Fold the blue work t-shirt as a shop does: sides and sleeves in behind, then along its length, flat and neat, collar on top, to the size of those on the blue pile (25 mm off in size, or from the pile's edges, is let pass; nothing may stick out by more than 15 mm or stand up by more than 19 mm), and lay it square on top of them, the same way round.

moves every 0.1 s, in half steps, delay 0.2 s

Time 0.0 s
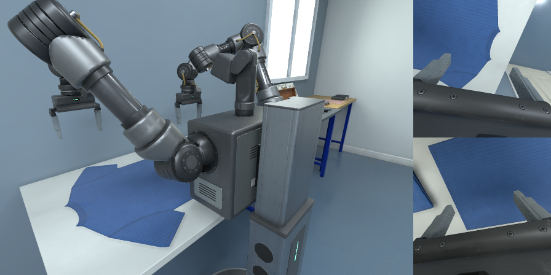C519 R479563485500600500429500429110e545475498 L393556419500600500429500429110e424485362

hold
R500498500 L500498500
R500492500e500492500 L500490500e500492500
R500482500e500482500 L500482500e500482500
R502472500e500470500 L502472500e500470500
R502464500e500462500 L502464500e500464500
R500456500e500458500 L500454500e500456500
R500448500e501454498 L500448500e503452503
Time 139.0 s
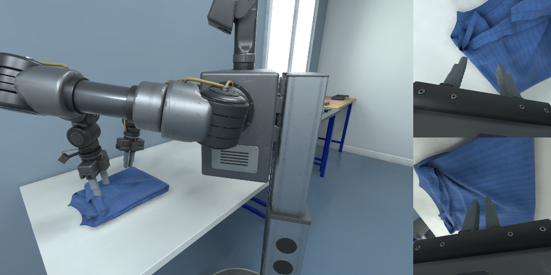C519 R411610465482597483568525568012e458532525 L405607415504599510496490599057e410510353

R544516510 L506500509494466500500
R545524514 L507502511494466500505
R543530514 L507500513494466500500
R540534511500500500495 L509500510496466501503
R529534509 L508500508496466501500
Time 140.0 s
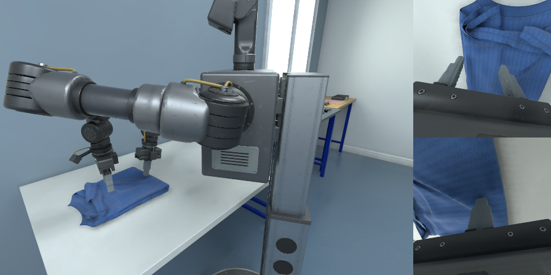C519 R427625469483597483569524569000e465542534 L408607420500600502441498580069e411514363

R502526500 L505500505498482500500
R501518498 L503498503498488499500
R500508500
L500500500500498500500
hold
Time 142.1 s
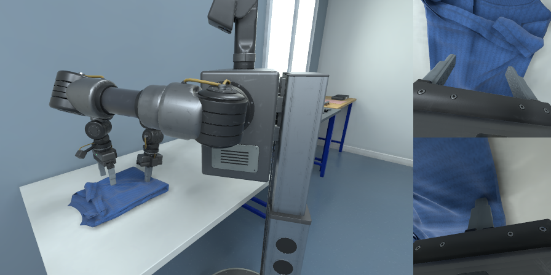C519 R428632470483597483569524569000e466546533 L397612441500600500429500571093e417520388

L477536539
L483542525
L489544515
L495544505
L500540502500500502503
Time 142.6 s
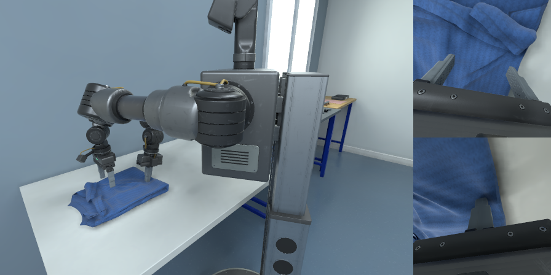C519 R428632470483597483569524569000e466546533 L392622449501600500429501571096e424529401

L500530498
L500520498
L497510497500500500497
L495504495
L489502490
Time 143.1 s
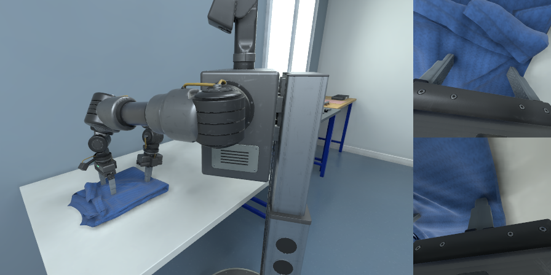C519 R428632470483597483569524569000e466546533 L391629449500600500429500571099e425534402

L484502485
L480502478
L477500475
L475500473497500503500
L473498474495500505503
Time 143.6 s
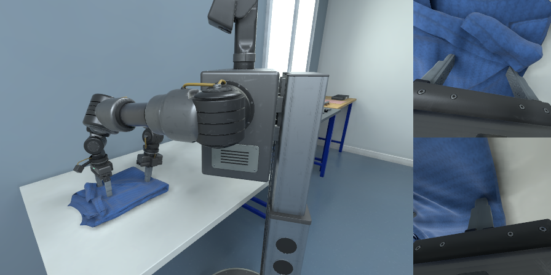C519 R428632470483597483569524569000e466546533 L387629445500600500429500571096e424535400

L473498474494500508503
L472498472494500508503
L473500474492500508500
L473500474492500508497
L475500473492500508500
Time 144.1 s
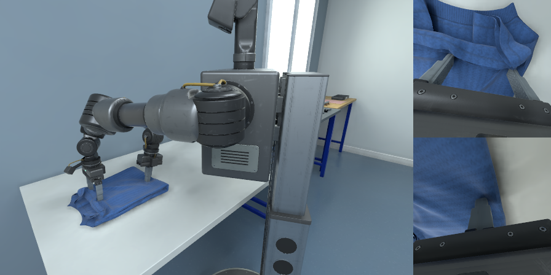C519 R428632470483597483569524569000e466546533 L380629438494600495430500571099e423535400

L472498472494500508500
L472500472492500508500
L472500472492500508500
L472500472492500508500
L470498472492498508503
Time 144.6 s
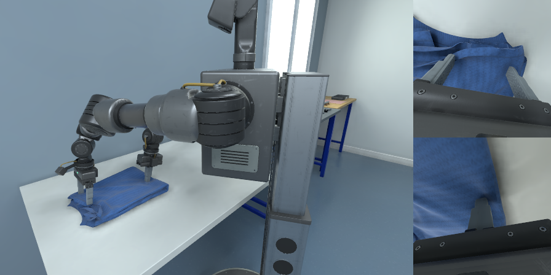C519 R428632470483597483569524569000e466546533 L374629431488598488430500571096e424536400

L473500474490500509503
L476498477492500508503
L480492478493500506500
L484484479
L490474484e486482479
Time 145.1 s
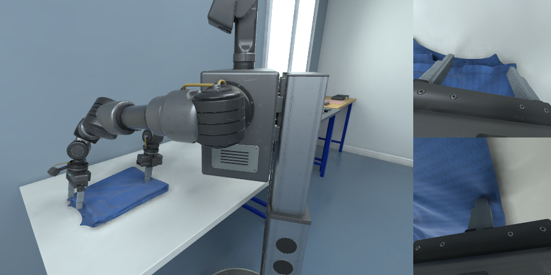C519 R428632470483597483569524569000e466546533 L367629425481596481429500571099e424538401

L494466485500500500496e480474470
L504468491503500497500e478470468
L509468494505500495496
L516472496507500494500
L518474498507500494497
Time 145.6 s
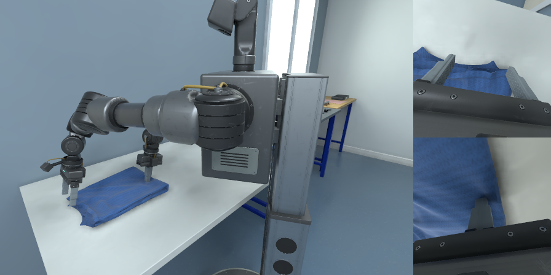C519 R428632470483597483569524569000e466546533 L366621422482597482429500571093e420532394

L520474499508500492500
L525476500508500492500
L530476503506500492500
L534476504506500492496
L534480506506500492500
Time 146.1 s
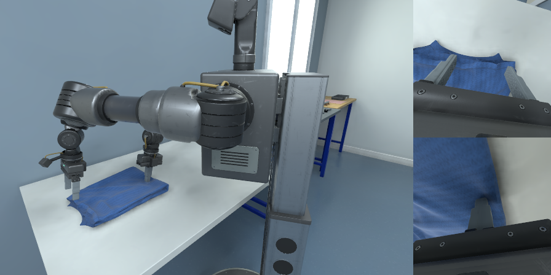C519 R428632470483597483569524569000e466546533 L371616421487598488430500571090e416525386

L531484507505500495500
L522490507503500495500
L516492504
L509496502501500498500
hold
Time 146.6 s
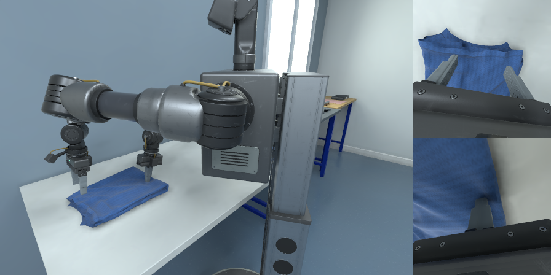C519 R428632470483597483569524569000e466546533 L379611423492599492430500571086e414521380

hold
hold
hold
R502494500 L504500499500502500500
R502488500 L508500498498506500496
R500480500 L512498499496514499500
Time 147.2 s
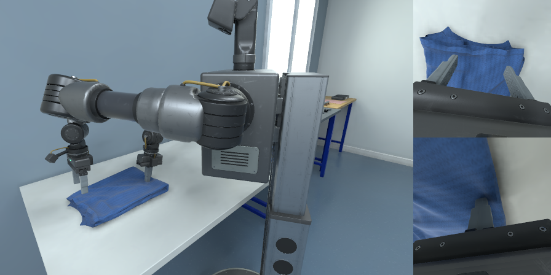C519 R428632470483597483569524569000e466546533 L379611423493599492430500571086e414520379

R499474502 L516496500493520498493
R499466502 L523494500491524498500e504482509
R499464502498500500510 L524494498491528498500e507470513
R494464501497500503507 L526494498491530498500
R487464499495500505510 L528496497491530498495
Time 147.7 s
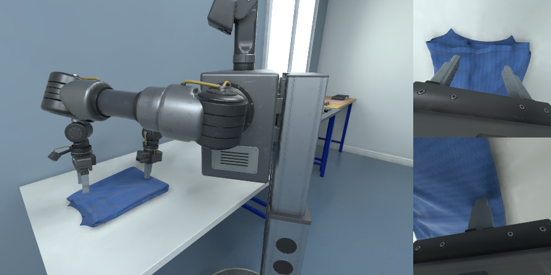C519 R428625470483597483569524569000e466542535 L383610423492599489441505581079e415517381

R479464497493500506500 L527494500489530497500
R472468497493500506510 L526494498489530497497
R468468496492500508500e504480507 L525494500489532499500
R464470495492500508505 L526494498491532498497
R461472493494500508500 L526494498491530498500
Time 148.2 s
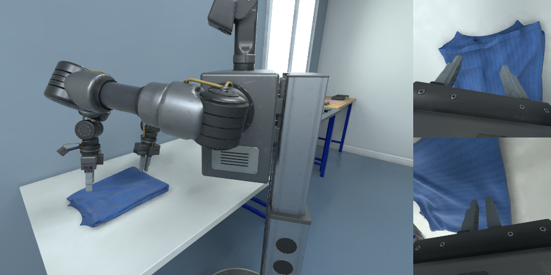C519 R424617470479595479568530567014e467539537 L389609423491598483463512592071e416513384

R459474492493500506504 L526496498491530496497
R456476490494500508500 L527496500489530497500
R457480492492500508504 L527494500489530497497
R461484491494500508500 L525494500489530499500
R463486491493500506503 L525494500491532498497
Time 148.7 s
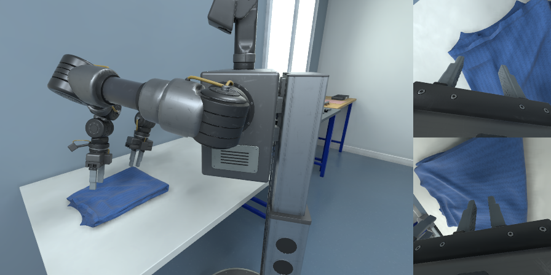C519 R413610468472592472565539565027e466535536 L396608422487596477492522597062e418509387

R462488489495500505500 L526494498491532498500
R463488491495500505503 L526494498491530498500
R463488491493500506500 L525494500489530497500
R461490491493500506503 L527494500489530497495
R460492489495500505500 L525494500489530499500
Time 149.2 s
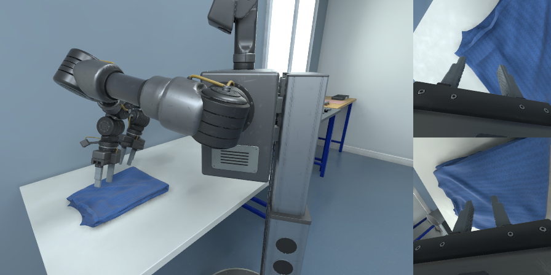C519 R404607466468589468563545563033e464535534 L402606422482595474516529594059e420507390

R460492487496500507503 L525494500491530498497
R460492487496500507500 L525494500491532496500
R460492487495500505503 L527494500491530496497e515484519
R457492486495500505500 L527496500489530499500
R457494486493502506500 L525496500489530499500
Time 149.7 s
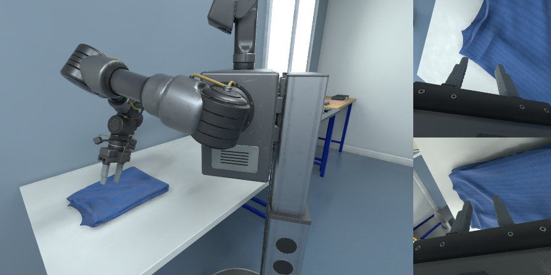C519 R394605463464586464560551561039e462536531 L408605422477593471541536584051e423504394

R464496486495500505500 L523494500491528498500
R468498489497500505503 L518496500493522498497
R475498492497500505500 L512496499496516499500
R484500496 L508498500496510499500
R494500500 L504498501
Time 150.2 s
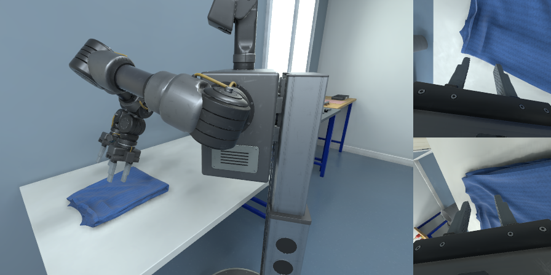C519 R383604460460582460558557559045e458538525 L415604422471591470562542567045e426500398

hold
hold
hold
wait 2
L500500498
hold
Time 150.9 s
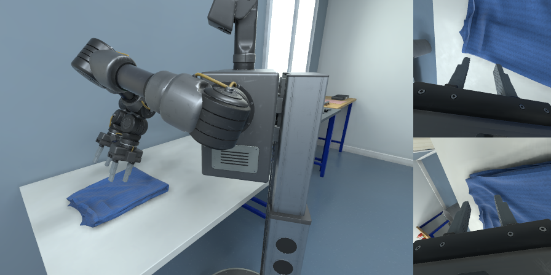C519 R382604459459582460558557558045e458538525 L415604422470591470564542564045e427500399

L500500498500502500500
hold
hold
B500500501
B496500506
B488500515
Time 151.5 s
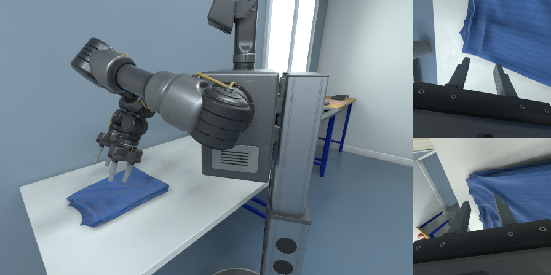C519 R382604459459582460558557558045e458538525 L415604422470591470564542564045e426500399

B478500526
R504494493 B470499537
L507496494 B462498547
R502496493 B455498555
B449497561
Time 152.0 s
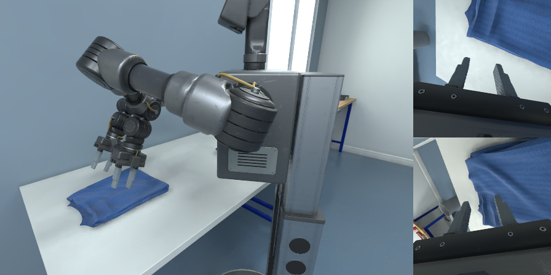C519 R389604439464582455551557564045e458538513 L427604406474591467557542570045e441500384

R502498500 L502498501500498500500 B444496569
L502498500 B439496575
B436496576
L504498499 B434495579
B434495581
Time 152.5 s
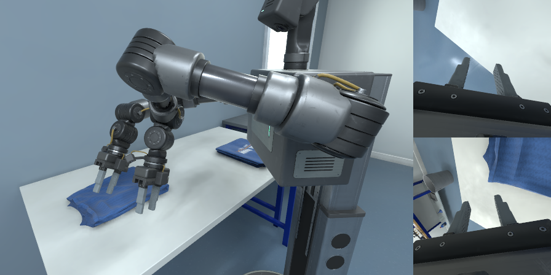C519 R413604400475582448535557574045e462538490 L457604376482591462539542582045e471500361

B435495579
B437495575
B439496573
B444496566
B449497561
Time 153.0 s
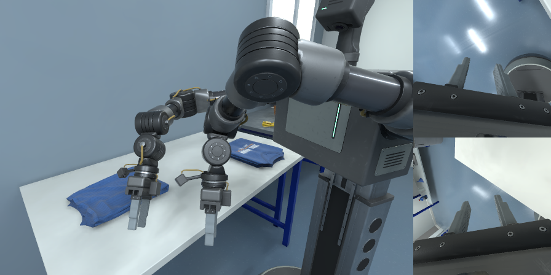C519 R456604359491582443512557581045e476538460 L505604349494591458513542590045e522500338

B456497553
B463498544
R496502501 L496502501 B471498535
B479499524
R496502501 L496502501 B488499513
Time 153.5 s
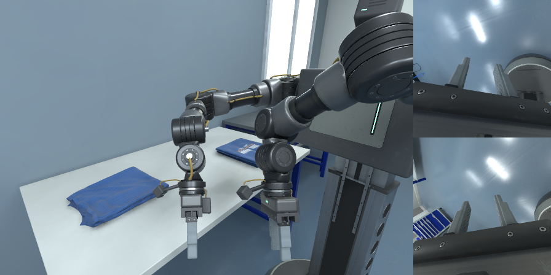C519 R494603338503582443494557582045e494538439 L544603339503591458493542590045e568500332

R495502503 L495502503500502500500
L494502501 B500499497
B501499490
B500499482
R502498501 B500499475
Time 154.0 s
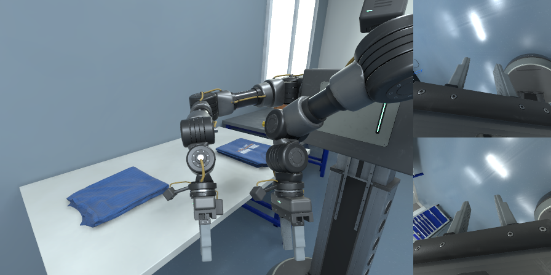C519 R497604339504582443493557582045e496538439 L547604340503591458493542590045e572500334

R501498504 L501496504 B500499467
B500499460
B500499454
B500499447
R500498502 L500500502 B500499442
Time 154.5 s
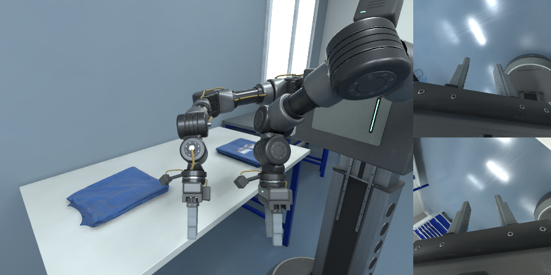C519 R486604359497582443505557582045e500538459 L536604354497591458505542591045e560500344

B500499436
B500499432
R499500502 B499499428
B499499423
B499499421
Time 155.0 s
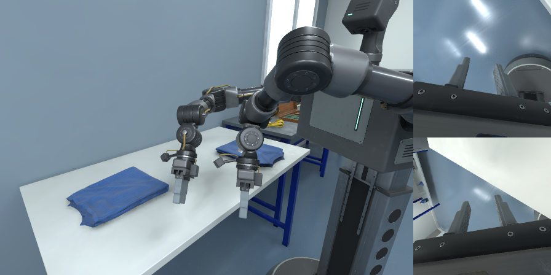C519 R474604397483582445524557578045e511538491 L521604380487591460527542587045e542500364

L500498502 B500499418
R502500501 B499499417
B499499415
B499499415
R502498500500502500500 B499499413
